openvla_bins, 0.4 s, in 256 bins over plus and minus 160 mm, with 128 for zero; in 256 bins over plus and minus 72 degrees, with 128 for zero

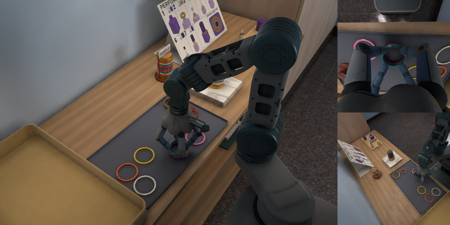R 34 106 1029, 2 72 69, -99 11 -8, 55, tips 0 -38 157, 36 0 157, 0 37 157, -37 0 157. Base. Camera 843, -2 -72 -69

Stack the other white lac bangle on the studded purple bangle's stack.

128 127 127 128 128 128 96 128 128 128 128 128 128 128 128 128 128 128 128 128 128 128
